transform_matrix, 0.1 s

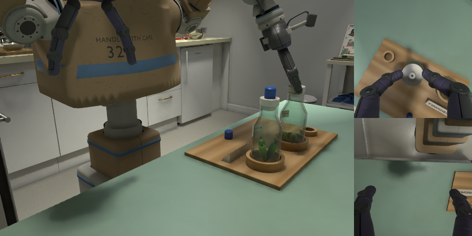R 327 -271 245, 0 0 -100, 0 100 0, 126, tips 0 -74 146, 0 74 147. L 509 133 161, 37 21 -91, 50 -87 0, 30, tips 0 23 145, 0 -24 146. Base. Camera 768 -539 302, -66 69 -31, 73 69 -2
right matrix: -1.000 0.001 -0.002 0.327 0.001 1.000 0.000 -0.271 0.002 0.000 -1.000 0.245; gripper: 0.126; thumb: 0.000 -0.074 0.146; index: 0.000 0.074 0.147
left matrix: 0.784 0.499 0.368 0.509 0.454 -0.866 0.207 0.133 0.423 0.005 -0.906 0.161; gripper: 0.030; thumb: 0.000 0.023 0.145; index: 0.000 -0.024 0.146
base: 0.000 0.000 0.000

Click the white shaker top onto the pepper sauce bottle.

right matrix: -1.000 0.001 -0.001 0.327 0.001 1.000 -0.001 -0.271 0.001 -0.001 -1.000 0.245
left matrix: 0.784 0.500 0.368 0.510 0.455 -0.866 0.207 0.133 0.423 0.005 -0.906 0.156; gripper: 0.016; thumb: 0.000 -0.008 0.130; index: 0.000 0.020 0.120
